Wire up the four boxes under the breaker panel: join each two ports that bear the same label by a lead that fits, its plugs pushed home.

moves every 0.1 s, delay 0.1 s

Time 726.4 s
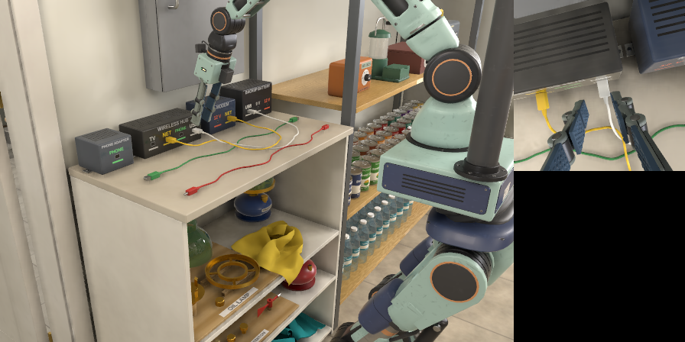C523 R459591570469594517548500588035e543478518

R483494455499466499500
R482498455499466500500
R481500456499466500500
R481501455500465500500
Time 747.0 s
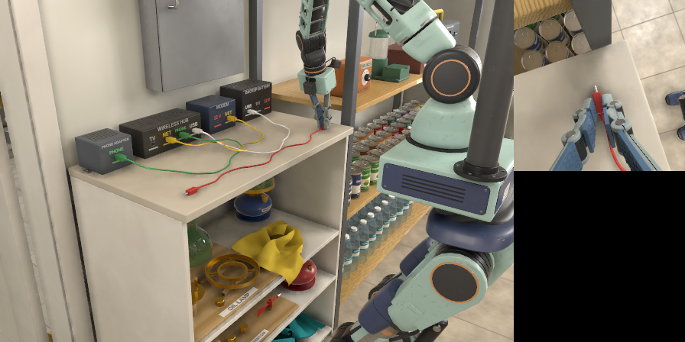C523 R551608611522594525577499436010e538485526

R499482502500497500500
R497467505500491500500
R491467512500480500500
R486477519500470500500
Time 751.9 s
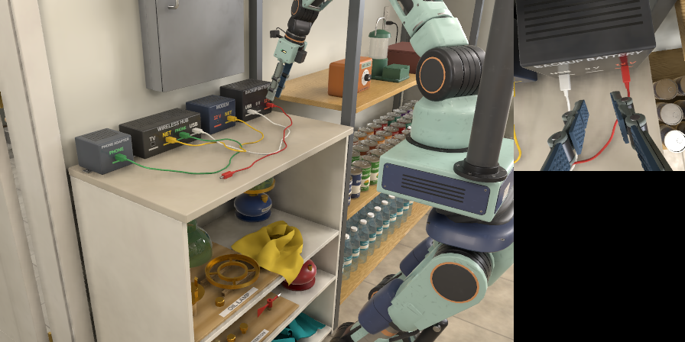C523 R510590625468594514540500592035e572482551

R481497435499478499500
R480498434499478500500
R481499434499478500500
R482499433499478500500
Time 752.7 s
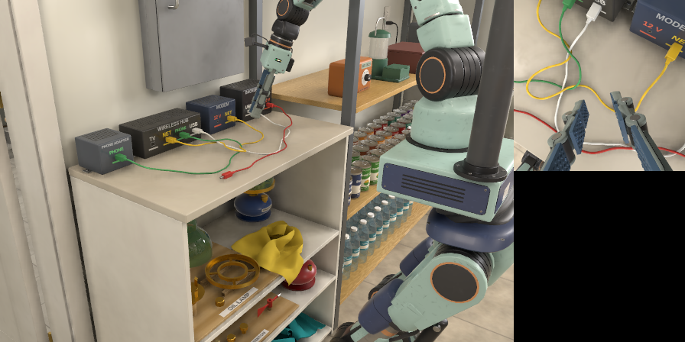C523 R495589572466594494480499598035e574469534

R481503435499478500500
R481504435499478499500
R481504434499479500500
R482505434500479500500
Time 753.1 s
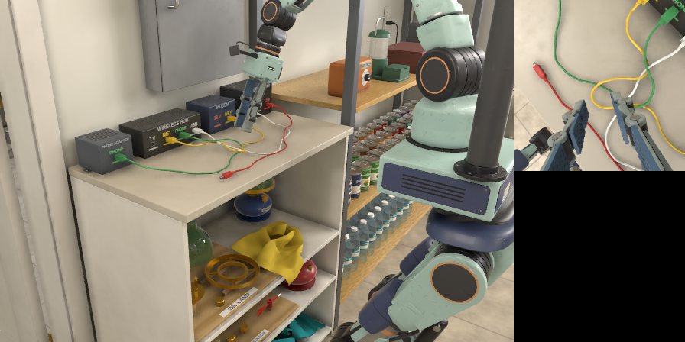C523 R488590543470594483449500586035e570467529

R483507437500479500500
R483509442499480500500
R488518460499486500500
R494524479499493500500
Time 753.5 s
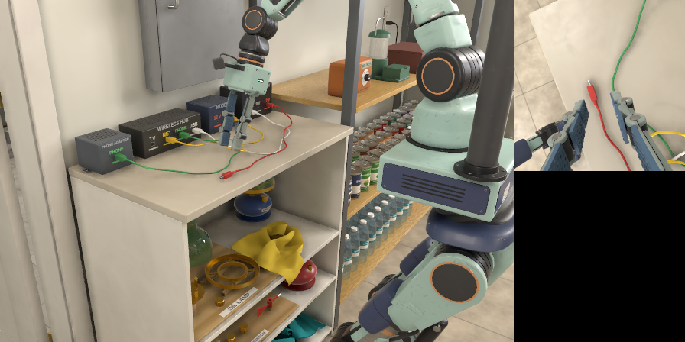C523 R481595520477594476428500569035e562470528

R499517493
R500506498
hold
R500500501
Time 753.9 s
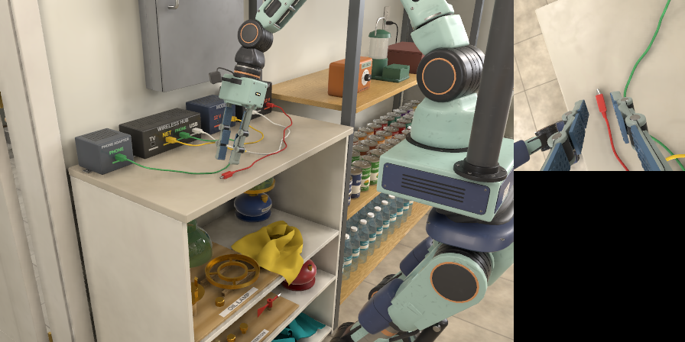C523 R481599518477594474427500568035e560472529

hold
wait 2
R500500501
hold
hold
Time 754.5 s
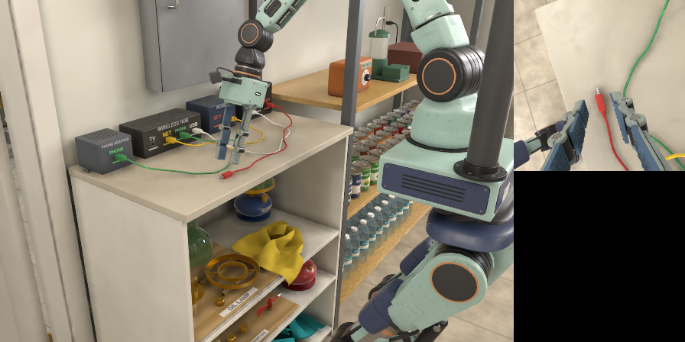C523 R481599518477594474427500568035e560472530

hold
R501510500501499500489
R501520500
R501522499500499500500
R500517500500499500476
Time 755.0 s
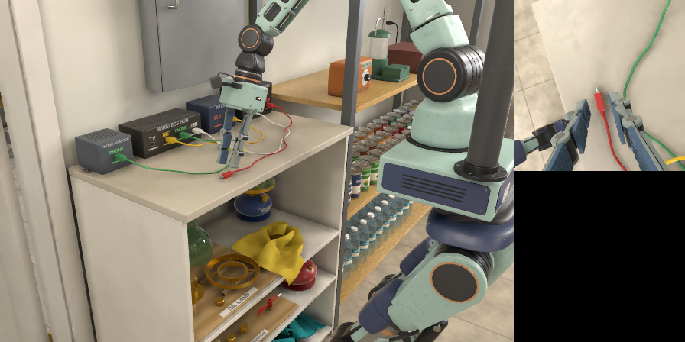C523 R481606518477594475426500567024e557475532

R500509500
hold
hold
hold
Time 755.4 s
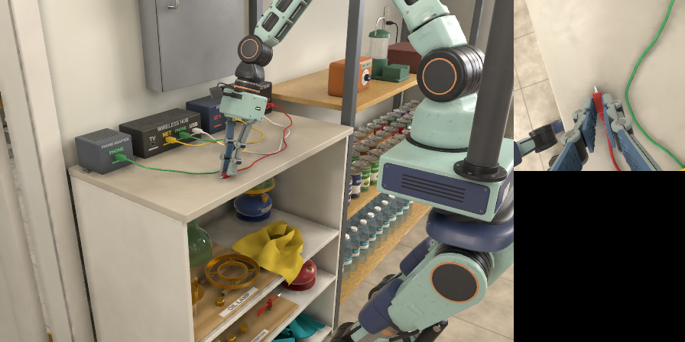C523 R481608518477594475425500567011e555476533

hold
R501497500500501500500
R501483504500503500500
R502468510500507500500
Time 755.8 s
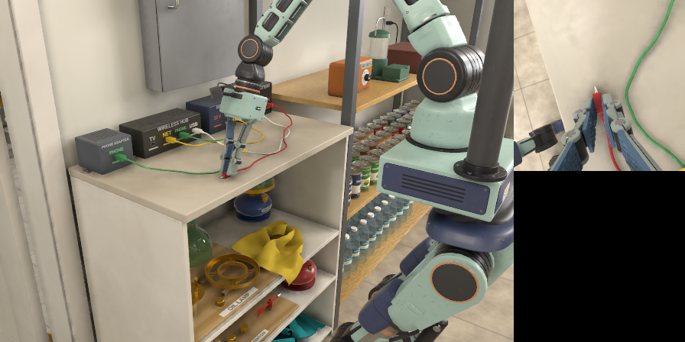C523 R481605519477594475427500568010e557474532

R505464528500518500500
R508470545499529500500
R509476554499534500500
R508480556500535500500
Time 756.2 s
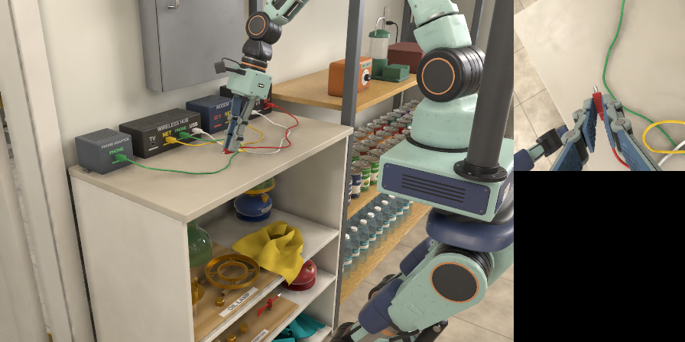C523 R484593532470594483451500587010e567467526

R506486558500535500500
R503494560500535500500
R500503562500535500500
R497510564501536500500
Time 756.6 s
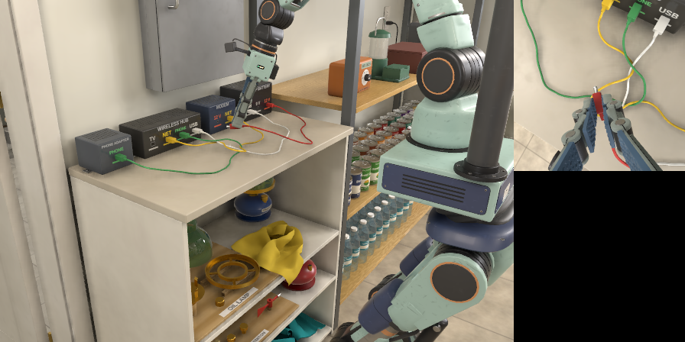C523 R486588558466594499502501600010e567467525

R496515564501535500500
R494518563501533500500
R491518553501526500500
R488516542502519500500
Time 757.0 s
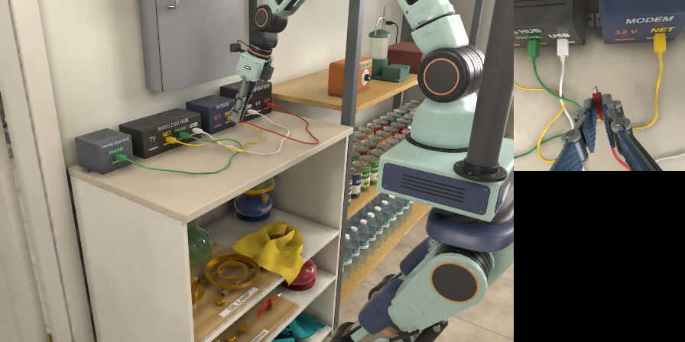C523 R484595585470594515550502587010e555475530

R485514530502511500500
R483512519
R489507509
R496502502
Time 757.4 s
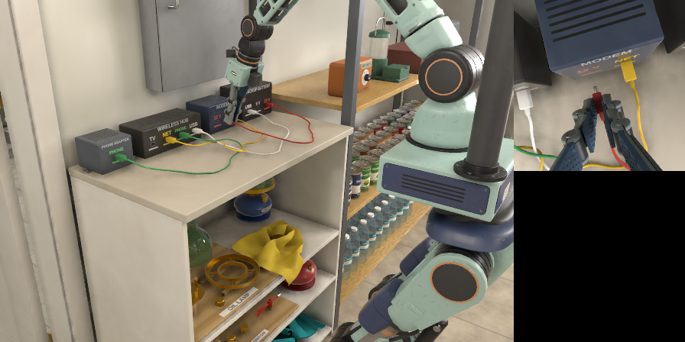C523 R477601597473594520561500579010e547482533

hold
R500500499500500500500
R499501500
R496501502
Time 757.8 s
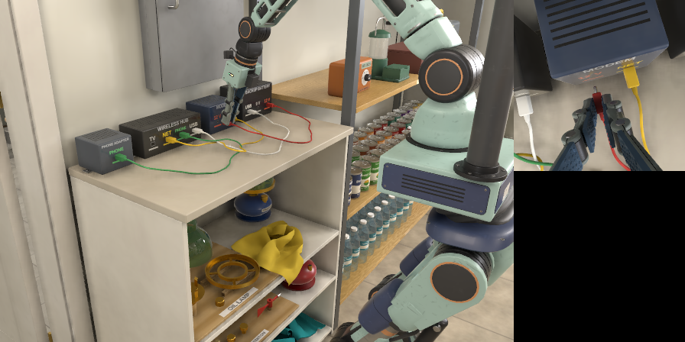C523 R477601597473594521561500579010e547482533

R492501505
R491501506
R491500506
R491499507
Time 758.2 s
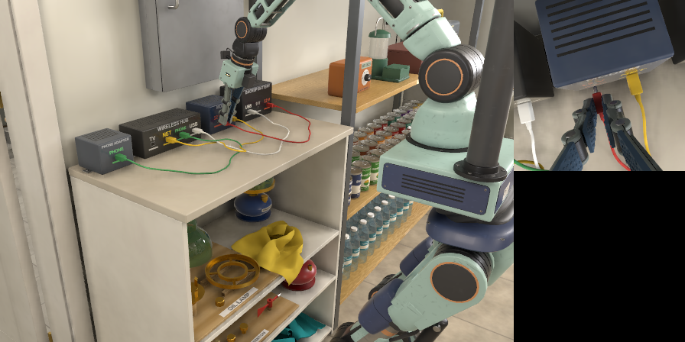C523 R474601599473594521561500579010e545485535

R490500508501500502500
R488501510502500503500
R485501511503500503500
R488501509503500503500
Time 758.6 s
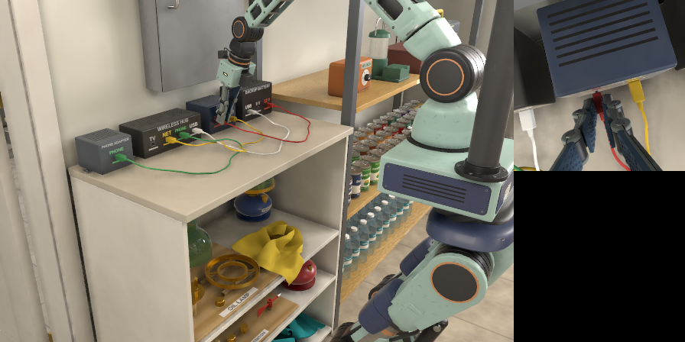C523 R472601600473594520561500579010e543487536

R489501508
R495500504502500502500
R500500500501500501500
R501500499
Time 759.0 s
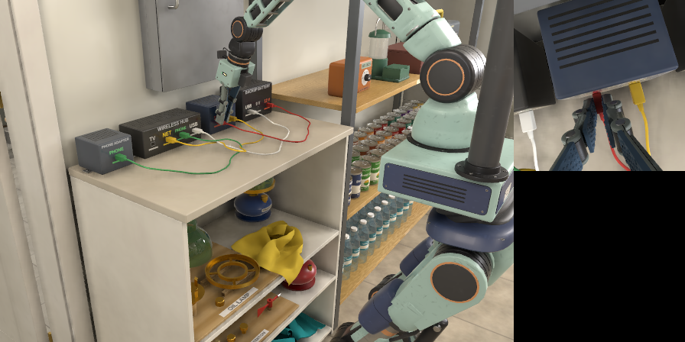C523 R472601600473594520561500579010e544486535

R501500499
R501500499500500500500
hold
R501500499499500500524
hold
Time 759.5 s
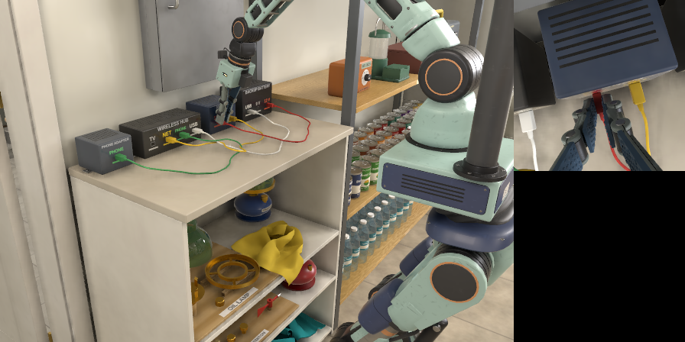C523 R472601600472594521561500579010e544486535

hold
hold
hold
hold
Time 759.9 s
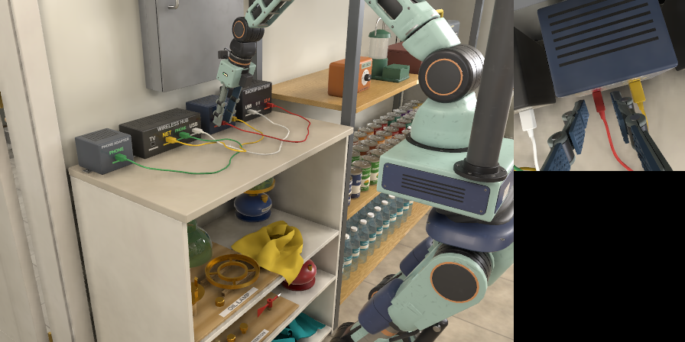C523 R473601600472594520561501579035e545486535

R501498499
R505487496
R510475491
R515464483
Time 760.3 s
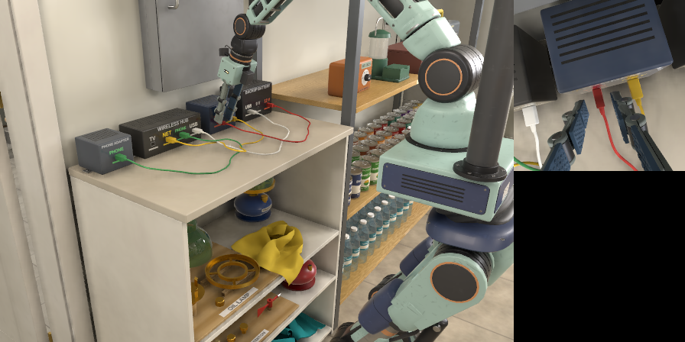C523 R475596598472594520561501579035e547482533

R518459476
R518458471
R517459469500500499500
R516459468
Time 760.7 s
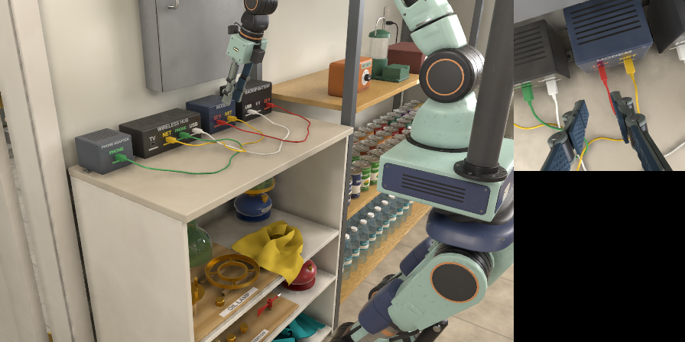C523 R482578586472594521561500579035e559469520

R516462470
R513470476
R509478483
R504489491
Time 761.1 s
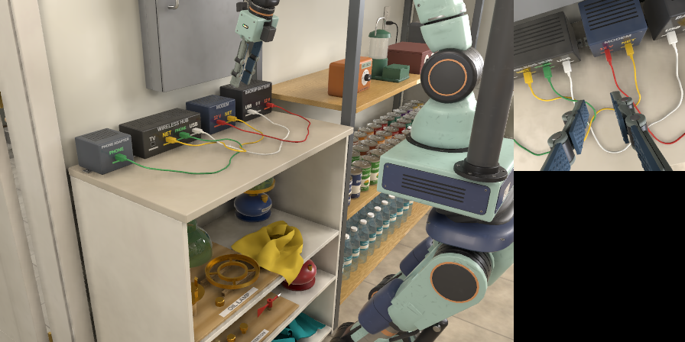C523 R488564576472594521561500579035e569462511

hold
hold
hold
hold
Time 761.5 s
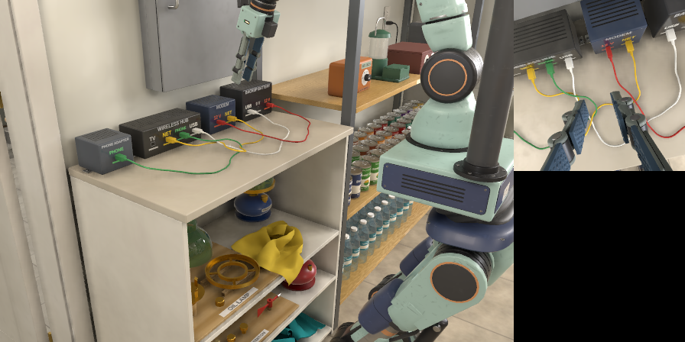C523 R488564575473594521561500579035e570461510

hold
hold
hold
hold
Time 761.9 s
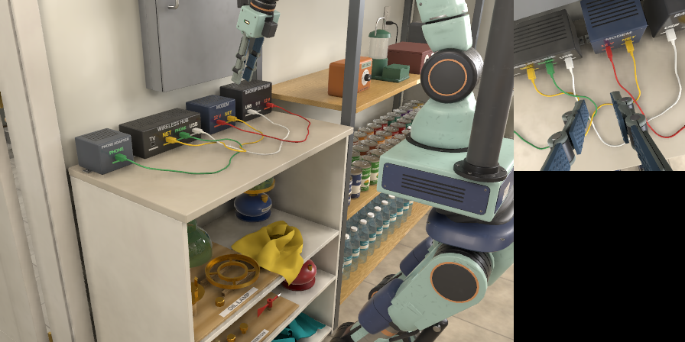C523 R488564575473594521561500579035e570461510

hold
hold
hold
hold
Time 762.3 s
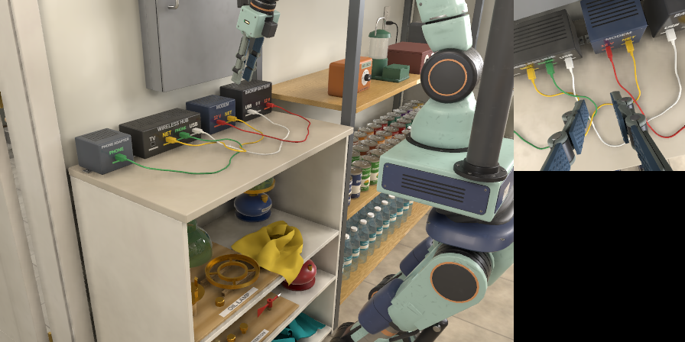C523 R488564575473594521561500579035e570461510

done
